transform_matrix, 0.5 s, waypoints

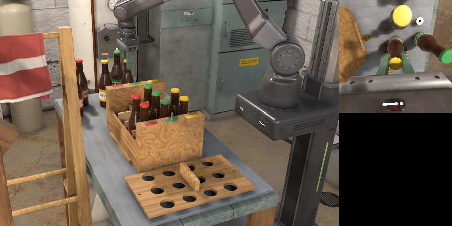R 522 -370 182, 0 0 -100, 0 -100 0, 29. Base. Camera 1050 1099 741, -39 -81 -44, -90 43 3
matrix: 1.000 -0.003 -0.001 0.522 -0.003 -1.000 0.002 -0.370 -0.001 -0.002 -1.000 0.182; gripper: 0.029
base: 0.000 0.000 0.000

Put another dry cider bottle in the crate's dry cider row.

matrix: 1.000 0.000 -0.003 0.521 0.000 -1.000 0.002 -0.357 -0.003 -0.002 -1.000 0.234; gripper: 0.000
base: 0.000 0.000 -0.001
